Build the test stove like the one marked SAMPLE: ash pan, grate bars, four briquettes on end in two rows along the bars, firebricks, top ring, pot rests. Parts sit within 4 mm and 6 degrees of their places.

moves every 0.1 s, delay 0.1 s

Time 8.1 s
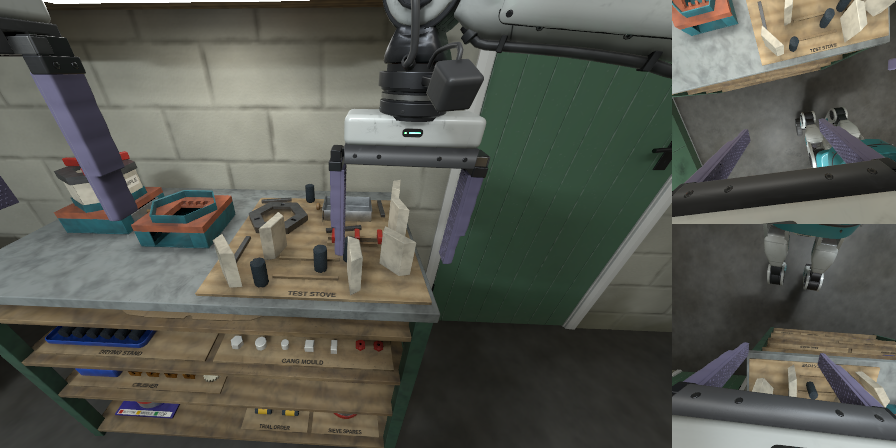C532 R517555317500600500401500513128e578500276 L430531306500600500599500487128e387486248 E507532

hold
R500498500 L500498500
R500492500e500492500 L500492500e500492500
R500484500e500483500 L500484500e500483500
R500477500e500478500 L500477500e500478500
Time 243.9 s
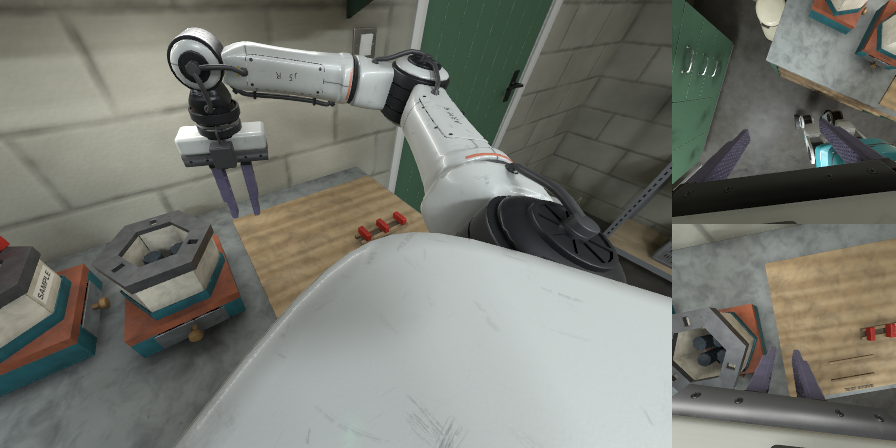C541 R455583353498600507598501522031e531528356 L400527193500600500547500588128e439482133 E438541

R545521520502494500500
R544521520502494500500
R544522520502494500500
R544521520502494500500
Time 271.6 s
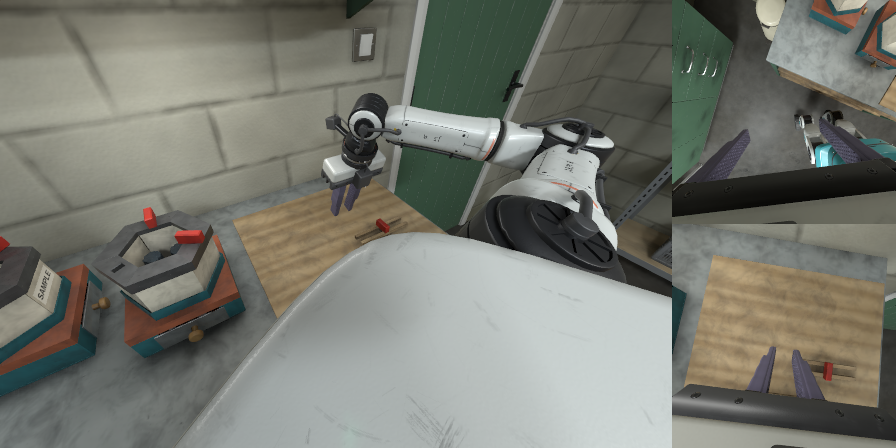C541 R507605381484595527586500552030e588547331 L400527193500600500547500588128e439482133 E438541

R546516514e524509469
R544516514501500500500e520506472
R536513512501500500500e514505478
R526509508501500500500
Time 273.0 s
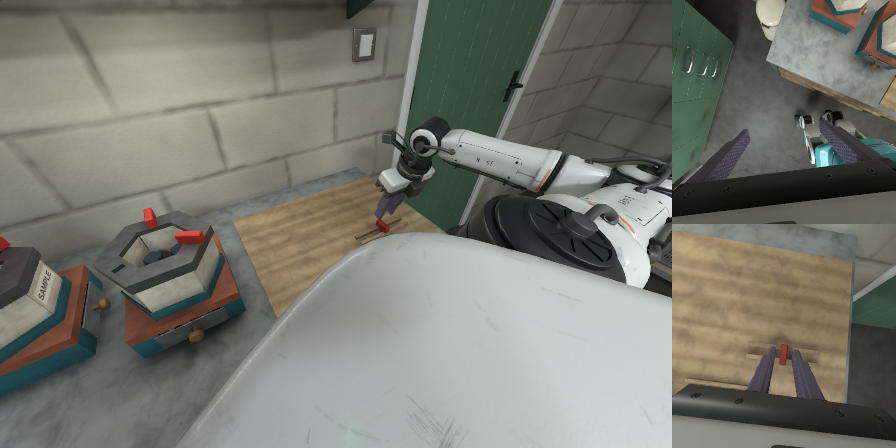C541 R532614389483594529586500551030e598551317 L400527193500600500547500588128e439482132 E438541

R501518502500501501500
R501522501e500504499
R501520500e500504499
R500515500e499504500
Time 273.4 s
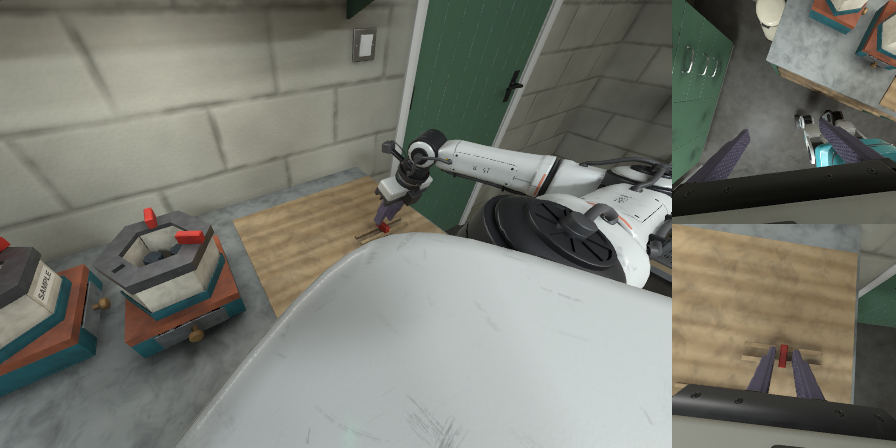C541 R533621390482594529586500550030e597551317 L400527193500600500547500588128e439482133 E438541

R500509500
R500505500
R500502500
hold
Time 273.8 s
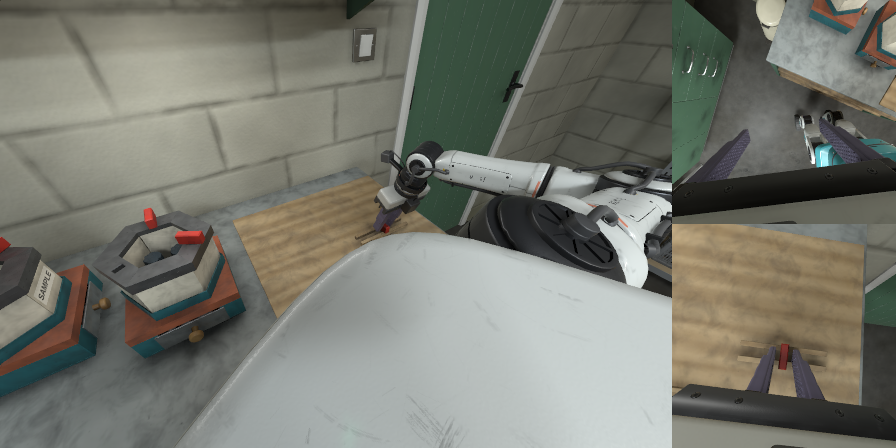C541 R533626390482594529586500550030e597553317 L400528193500600500547500588128e439482132 E438541

R500500500500500500470
hold
hold
hold
hold
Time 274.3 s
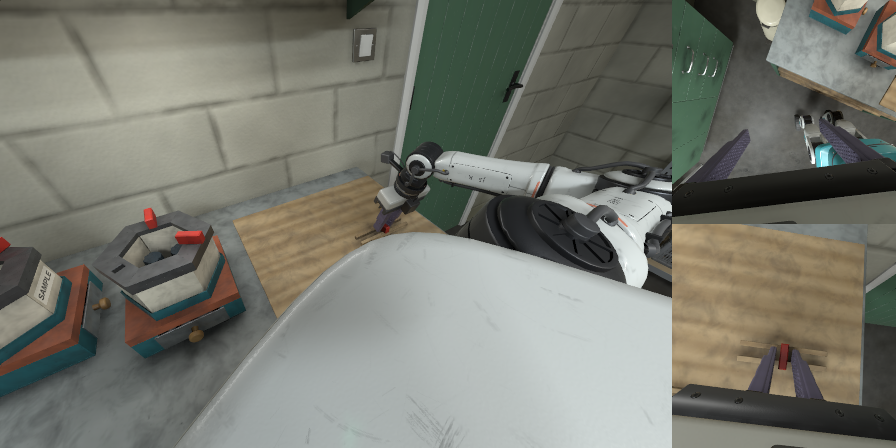C541 R533626390482594529586500550018e597553317 L400528193500600500547500588128e439482132 E438541

hold
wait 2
R500495500
R499489500
R496482498
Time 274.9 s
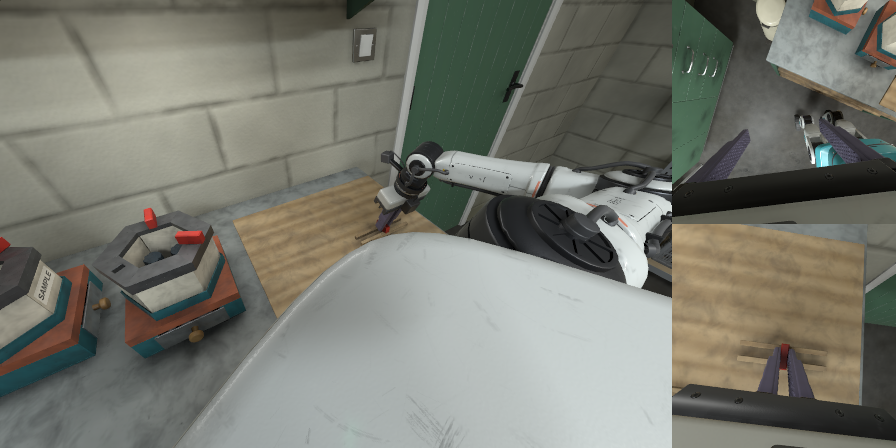C541 R533626390482594530586500550013e597552317 L400528193500600500547500588128e439482132 E438541

R491477495500502500500
R481475489500505500500e496498507
R471476484500507500500e492499513
R463477481500508500500e488497520
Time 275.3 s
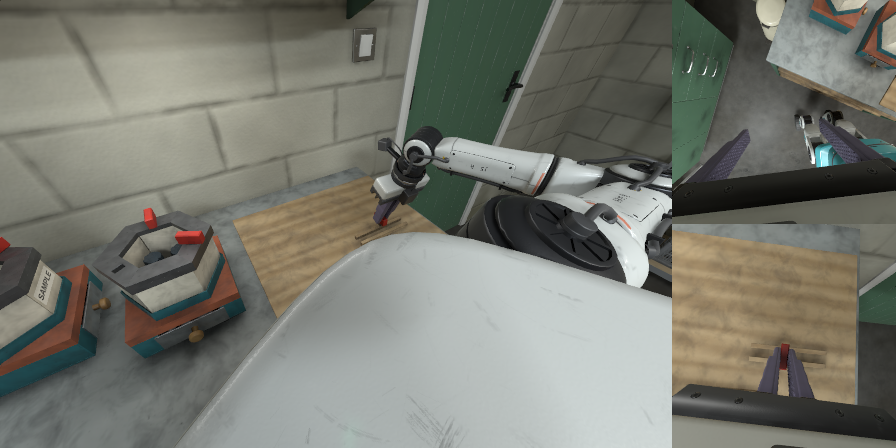C541 R528617387483594530588501547013e597551318 L400527193500600500547500588128e439482132 E438541

R460478479500509500500e483493526
R459478478500509500500e478491530
R459478478500509500500e472490533
R459479477499510500500e466489535
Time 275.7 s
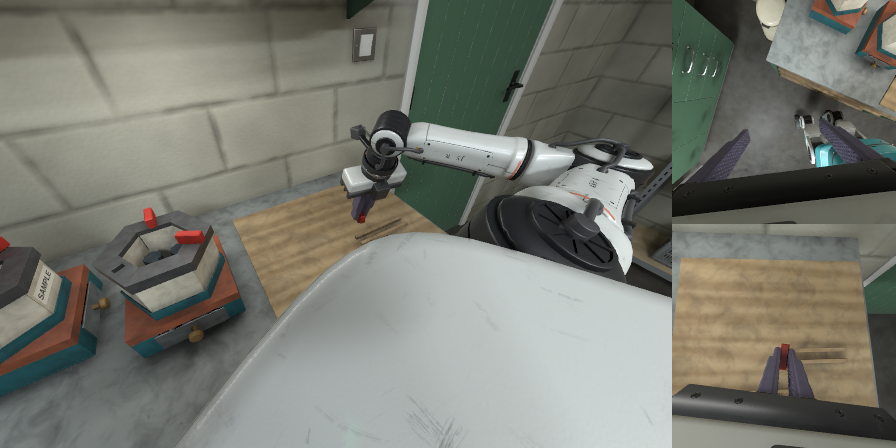C541 R511606378488594533594500535013e589548329 L400527193500600500547500588128e439482133 E438541

R459478477499510501500
R459478478500510501500
R459478478500510500500
R459478478500510500500
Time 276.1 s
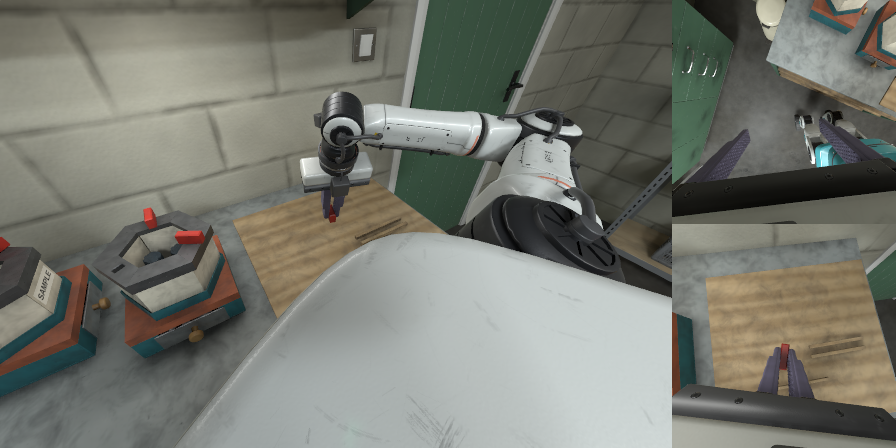C541 R493597368492594534598500521013e573542344 L400527193500600500547500588128e439482132 E438541

R459478478500509500500
R459478477500509501500
R459478477500510501500e444475510
R459478477500510500500e444475505
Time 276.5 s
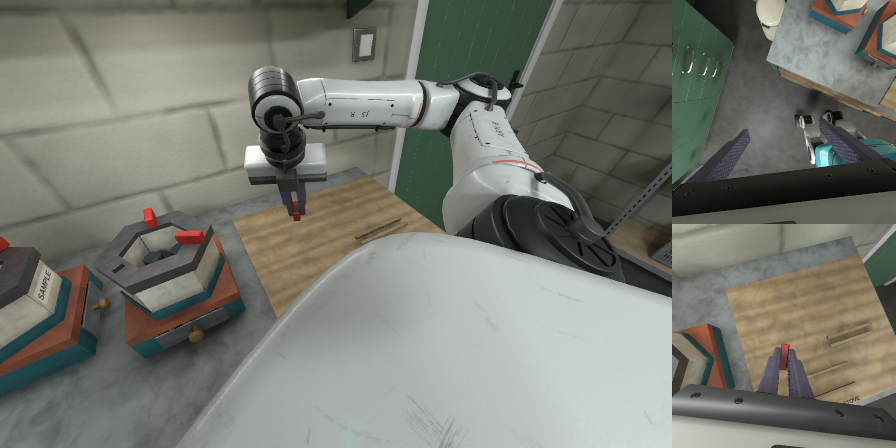C541 R475587358498594535600500507013e549532354 L400527193500600500547500588128e439482133 E438541

R459478478500509500500e444476499
R459478477500509501500
R459478477500509501500e448475488
R458481477500509500500e451472483
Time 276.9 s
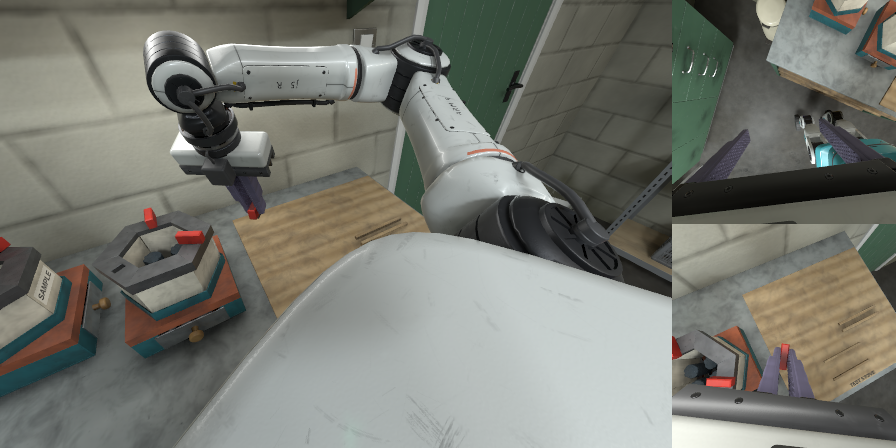C541 R457577349503594535600500491013e524522354 L400527193500600500547500588128e440482132 E438541

R458484477500510500500e453470477
R457489476500510501500e453477474
R456494475500510501500e453486472
R455499475500510501500e454488468
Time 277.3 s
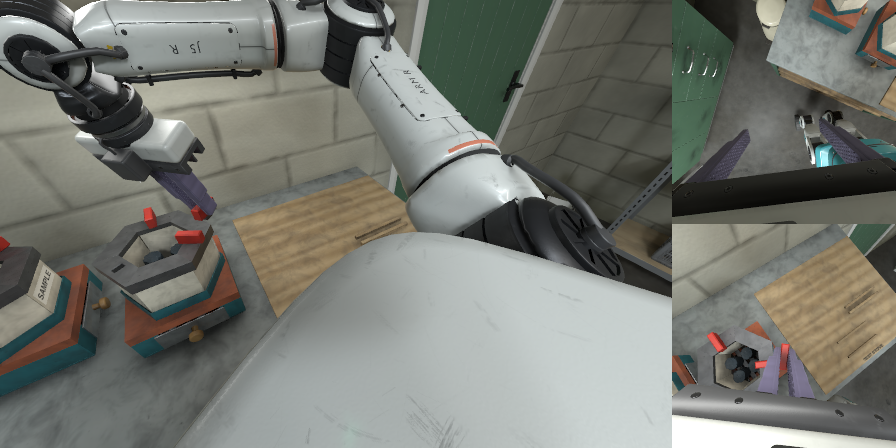C541 R438570338509594533597500476013e501510345 L400527193500600500547500588128e440482133 E438541

R455502475500510501500e455493465
R456506476500510501500e456503464
R458511477500509501500
R464516481501507501500
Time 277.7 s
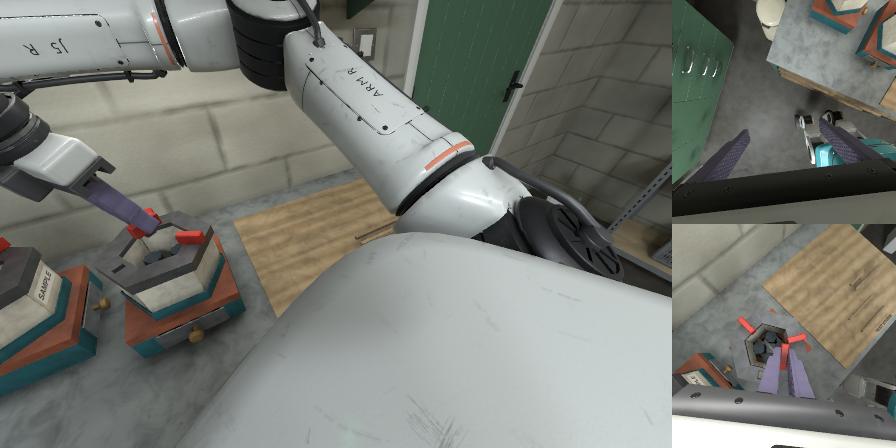C541 R418571327514594531592499461013e480508329 L400527193500600500547500588128e439482133 E438541

R473519486501506501500
R484517492
R493511497500501501500
R498506500
